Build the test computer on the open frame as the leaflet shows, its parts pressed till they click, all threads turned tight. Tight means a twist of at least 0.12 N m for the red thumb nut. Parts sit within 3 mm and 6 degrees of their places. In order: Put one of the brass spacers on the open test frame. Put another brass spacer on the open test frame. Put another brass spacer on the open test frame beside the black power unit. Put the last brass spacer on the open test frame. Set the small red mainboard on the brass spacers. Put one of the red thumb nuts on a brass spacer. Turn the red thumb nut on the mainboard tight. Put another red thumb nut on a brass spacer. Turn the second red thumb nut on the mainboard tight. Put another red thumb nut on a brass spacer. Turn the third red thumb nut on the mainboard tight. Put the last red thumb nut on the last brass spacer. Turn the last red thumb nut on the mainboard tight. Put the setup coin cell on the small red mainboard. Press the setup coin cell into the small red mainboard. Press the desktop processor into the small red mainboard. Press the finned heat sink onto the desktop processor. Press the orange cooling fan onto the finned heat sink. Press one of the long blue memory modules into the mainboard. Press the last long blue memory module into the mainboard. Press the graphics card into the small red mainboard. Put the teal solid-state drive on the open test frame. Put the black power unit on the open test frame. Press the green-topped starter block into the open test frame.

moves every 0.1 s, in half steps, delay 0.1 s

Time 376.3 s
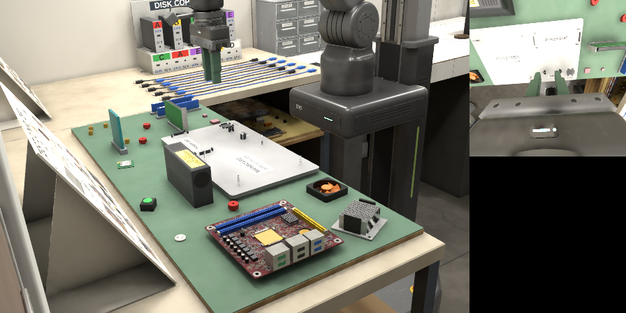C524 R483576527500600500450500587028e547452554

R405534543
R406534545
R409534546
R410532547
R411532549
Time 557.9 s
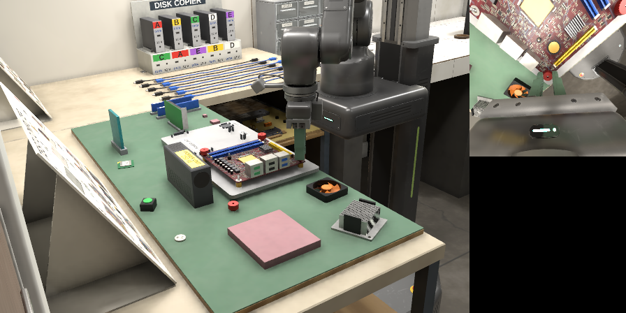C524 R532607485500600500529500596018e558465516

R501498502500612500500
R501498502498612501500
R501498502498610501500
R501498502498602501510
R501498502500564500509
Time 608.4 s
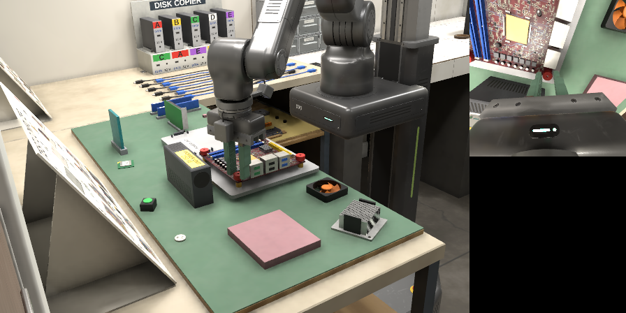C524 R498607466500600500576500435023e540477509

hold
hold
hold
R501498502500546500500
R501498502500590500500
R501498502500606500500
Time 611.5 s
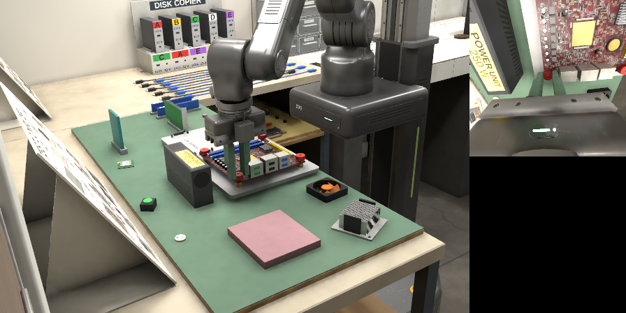C524 R498607466500600500591500540018e539477509

R501498502498576501500
R500498504500544500500
R502498503500520500500
R501498502500508500500
hold
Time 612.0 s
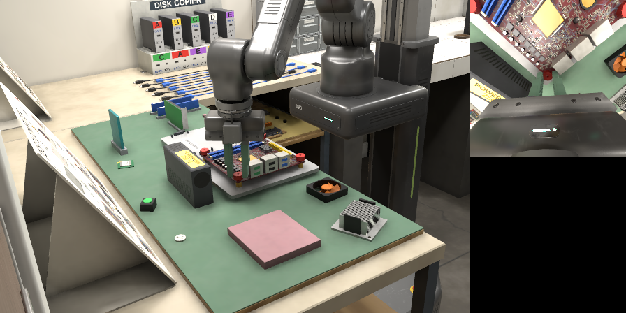C524 R498607466500600500599500484019e540477509

hold
R501498502500500500510
R501498502500500500504
hold
hold
hold
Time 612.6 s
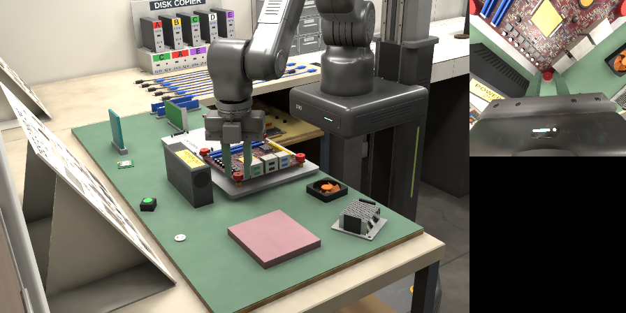C524 R498607466500600500599500483023e540477509

hold
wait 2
R499486503
R499472503
R495452496500498500500
R492440486500494500500
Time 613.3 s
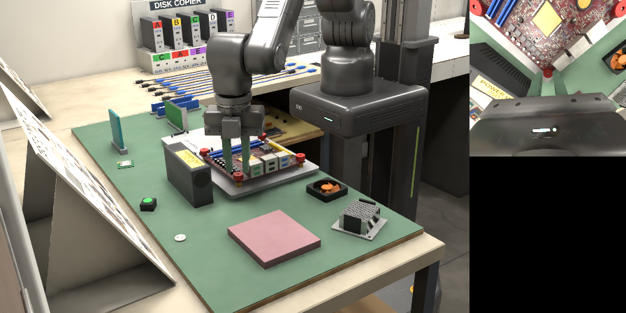C524 R498604466500600500599500483023e540476510

R483444475500486500500
R476456463500478500511
R470474455500472500500
R467488450500468500500
R467500450499466498500
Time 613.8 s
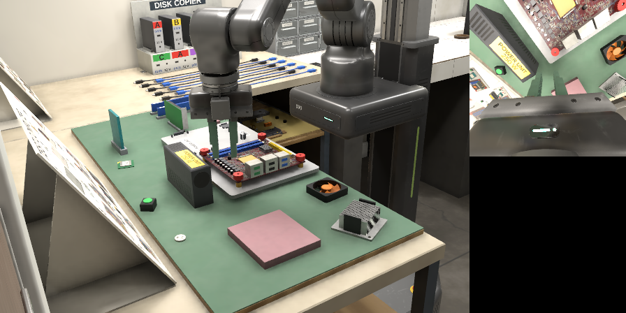C524 R491592454500600501600500505024e539477509

R469504453497464499500
R470508455498464501500
R470510455500464500500
R470512455500464500500
R470512455498464501500
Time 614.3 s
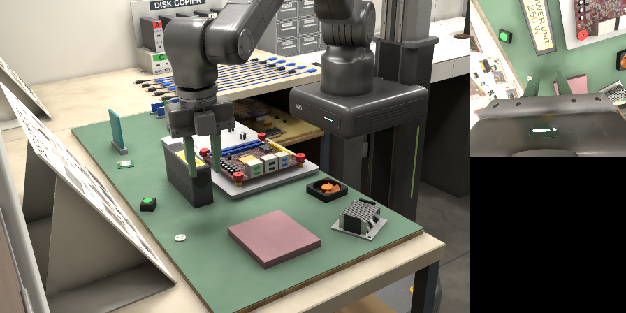C524 R483595442500600501594499535034e535485503

R468518452498466501500
R467526450500468500500
R469540453500472500500
R474548459498476501500
R482550473498486501500
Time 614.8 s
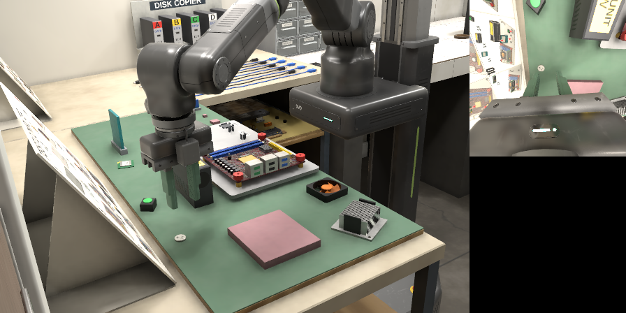C524 R474603429500600501579499561034e529501493

R490544487498494501500
R495532496
R500518500500498500500
hold
R501500502
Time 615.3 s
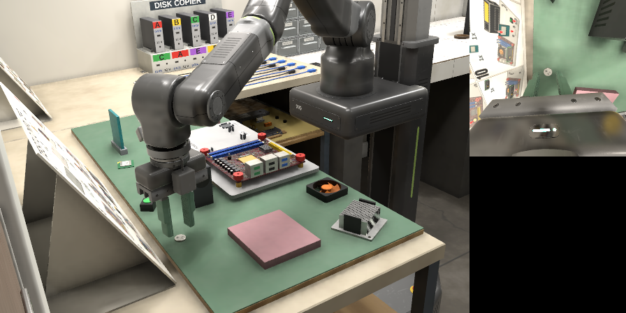C524 R472612426500600501575500566034e526512489

hold
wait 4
R502508503
R502518503
R499518503
R499512503498502501500
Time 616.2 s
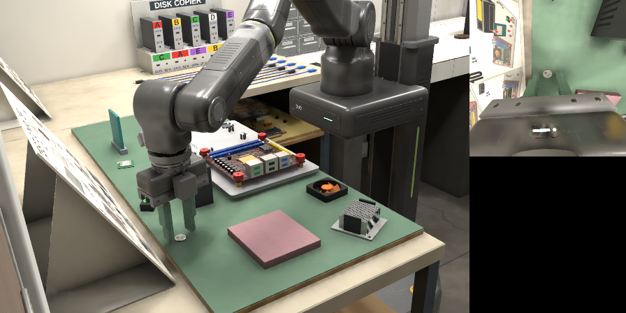C524 R473615426500600501575500566034e526513489

R502506503
R502502503
hold
R499498503500500500466
R501498502
R501498502
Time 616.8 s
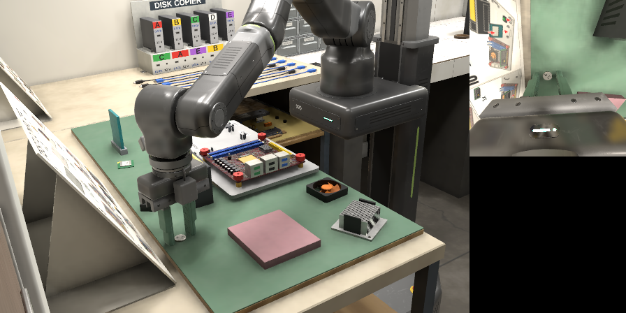C524 R472617426500600500576500565034e526514488

hold
hold
hold
hold
hold
R501486502
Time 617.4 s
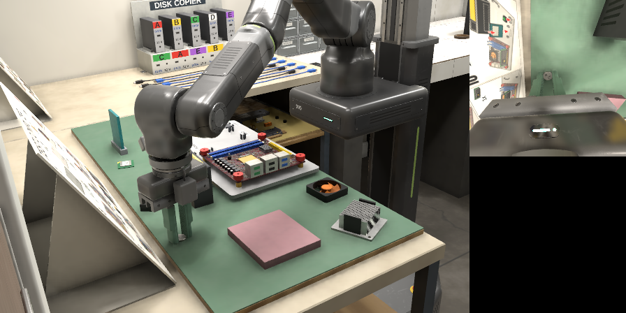C524 R472617426500600500576500565017e526514488

R503474505500498500500
R513458518500494500500
R522450534500488500500
R534450552500478500500
R544460565500468500500
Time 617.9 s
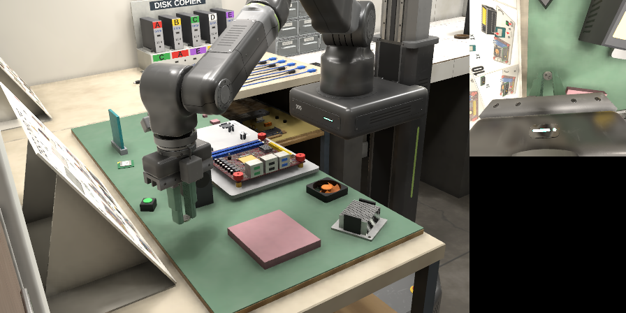C524 R476608430499600500571501570017e528506491

R547472565500464500500
R545480562502464499500
R541486559502464499500
R540488558500464500500
R538488554500464500500
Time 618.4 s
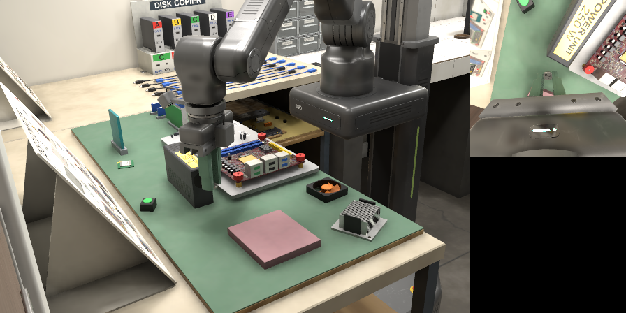C524 R488602447499600500544500590017e535487501

R537488553502466499500
R537488553502466499500
R537488553500464500500
R537488553499464498500
R537488553500464500500
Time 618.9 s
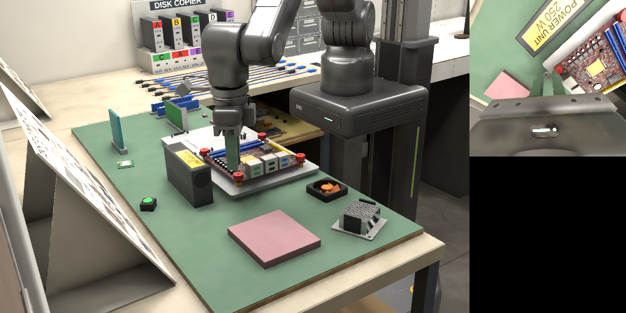C524 R498599461500600500511500599017e541476510

R537488553500464500500
R538488554500464500500
R539488556500464500500
R541490559502464499500
R543494563502466499500
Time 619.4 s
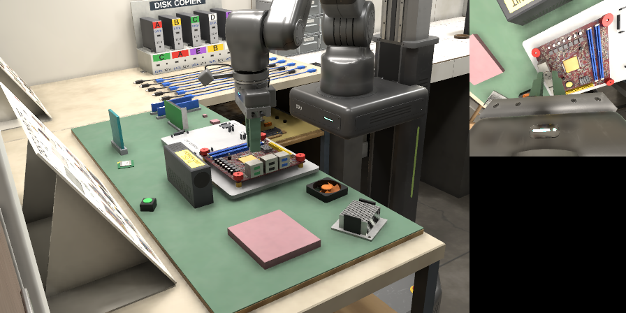C524 R508596475500600500477500597017e547467519

R543502563500468500500
R540514558500472500500
R536528551500478500500
R524538534500486500500
R514542520500492500500
